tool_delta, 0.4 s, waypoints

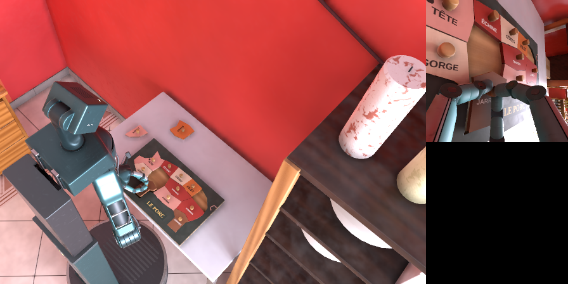R -168 1687 788, 82 58 -2, 32 -48 -82, 8, tips 0 -16 151, 5 3 146, -13 8 151. Base. Camera 1736, 7 86 51, 100 -8 0

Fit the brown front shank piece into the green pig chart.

R495496501502499502492t500509496i500498500m511492493 B500500500
